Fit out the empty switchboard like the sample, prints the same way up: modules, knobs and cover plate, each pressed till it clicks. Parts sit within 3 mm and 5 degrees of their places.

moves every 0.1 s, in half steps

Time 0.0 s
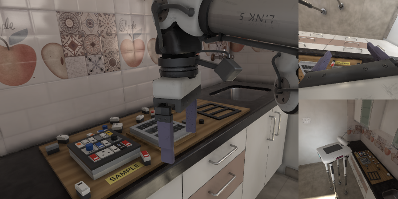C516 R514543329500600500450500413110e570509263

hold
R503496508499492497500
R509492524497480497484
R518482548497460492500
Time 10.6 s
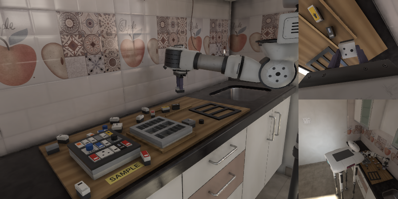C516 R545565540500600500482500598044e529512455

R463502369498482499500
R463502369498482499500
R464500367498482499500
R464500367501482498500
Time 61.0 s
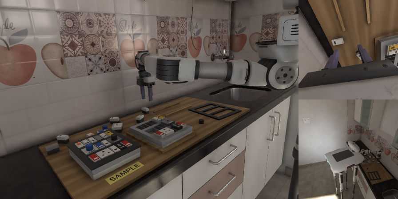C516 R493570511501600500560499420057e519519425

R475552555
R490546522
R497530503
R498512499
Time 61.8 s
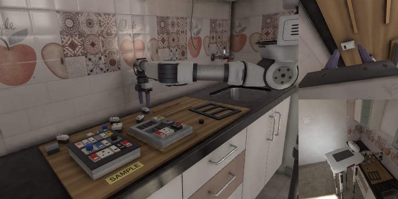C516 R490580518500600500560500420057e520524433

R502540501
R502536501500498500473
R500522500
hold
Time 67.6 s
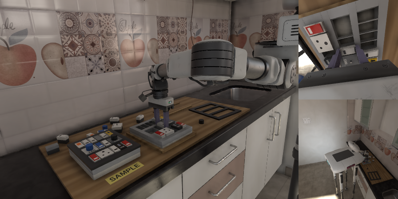C516 R510583445500600500435500576044e537508360

hold
hold
hold
R500498500
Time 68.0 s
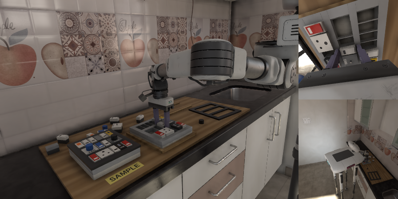C516 R510583445500600500435500576052e537508361

R500484500
R497468501500500500505
R491446511500510500500
R480434528500524500500
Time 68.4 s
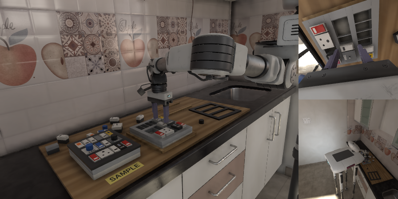C516 R509575447500600500438500579057e537505361

R462446559500548500500
R444470584501570498500
R434490600501582498500
R432500601500584500500
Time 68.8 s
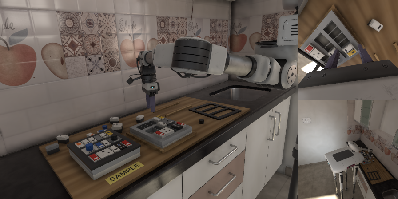C516 R498569464501600500482500598057e528506376

R434504602500584500500
R434510600502582501500
R443528586502572501500
R455546565501556503500
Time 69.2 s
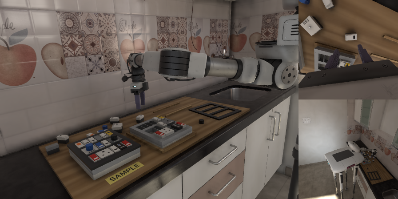C516 R486572483501600500536500593057e520512398

R474550537501534503500
R489542515
R497524501
hold
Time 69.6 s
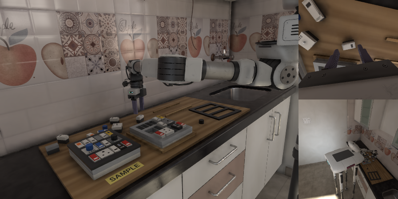C516 R483579486500600500545500589057e519516403

hold
hold
R500516500
R501532503
R501542503498502499500
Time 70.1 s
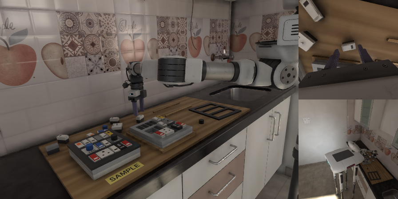C516 R483582486500600500545500590057e519518403

R501536503500502500473
R500522500
hold
hold
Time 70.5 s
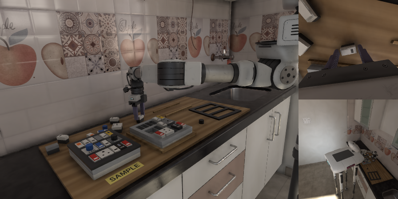C516 R483587486500600500545500589057e518520404

hold
hold
R500496500
R500482500
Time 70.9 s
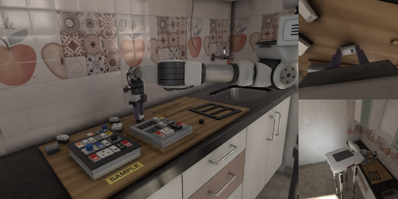C516 R483587486500600500545500589044e518520404

R500460500
R501428498e503472499
R503406493500508500500
R522412466500536500500
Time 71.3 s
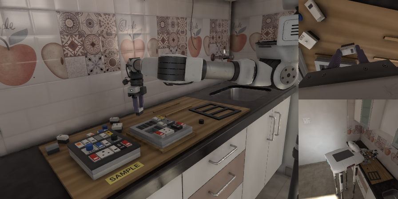C516 R484574486500600500547500588044e519515403

R544436437501566498500
R558468417499586497500
R562488414499594497500
R562500412501594498500
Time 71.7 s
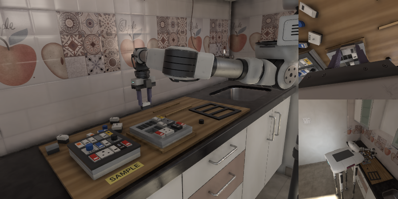C516 R494565471499600500586500551044e523511386

R562502412501594498500
R563500410501594498500
R562500412499596497500e544522413
R562502412501596498500e551528413
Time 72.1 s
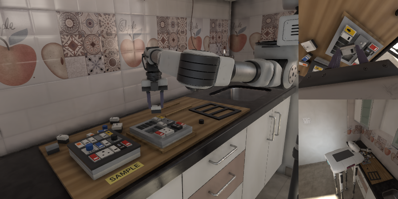C516 R507565453500600500599500487044e532514367

R562504414500594500500e554534415
R560516417500588500500e558536421
R553530428499578497500
R534542454499550497500
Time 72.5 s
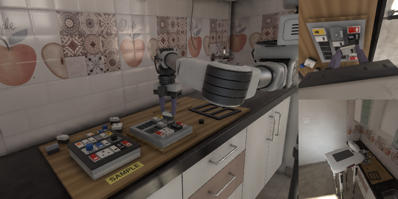C516 R519568436500600500573500432044e543521350

R514540478500524500500
R505528494500508500500
hold
hold
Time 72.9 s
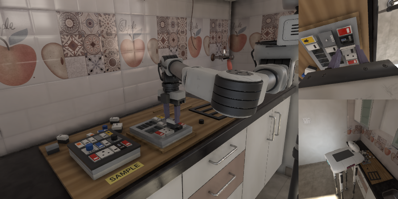C516 R521574434500600500565500424044e546525347

hold
R500510500
R502520501
R502526501
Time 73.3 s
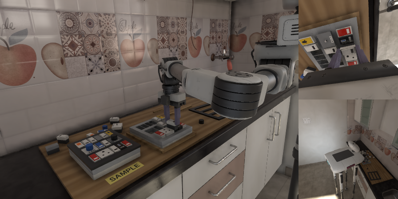C516 R521576434500600500565500424044e546526347

R500526500
R500526500
R500526500
R502526501
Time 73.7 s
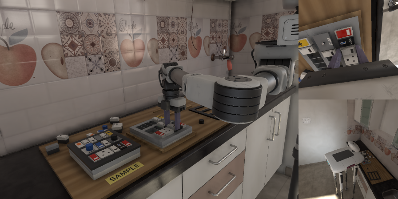C516 R521581434500600500566500425044e546528347

R502526501
R502526501
R502530501
R502526501
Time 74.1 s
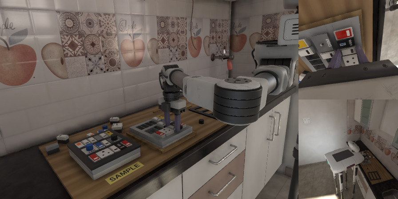C516 R521583434499600500566501425044e546529347

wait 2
R500514500
R500504500499500497510
R500500500499500497508
hold
